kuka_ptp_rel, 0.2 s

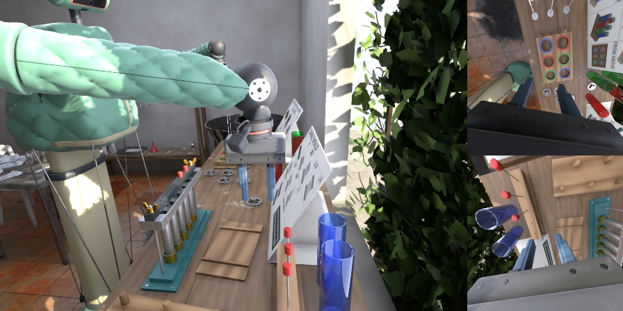R joints 99 58 -109 89 -85 78 -67, 837 -471 254, 0 1 -100, -99 -12 0, 40. L joints 114 91 -107 139 -85 95 -57, 465 433 369, 0 0 -100, 96 -27 0, 50. Torso joints 840. Camera 946 -962 510, -28 90 -32, 96 27 -7

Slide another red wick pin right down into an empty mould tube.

R: PTP_REL {A1 -1.19, A2 -2.51, A3 0.77, A4 -7.10, A5 1.12, A6 0.75, A7 -4.62}
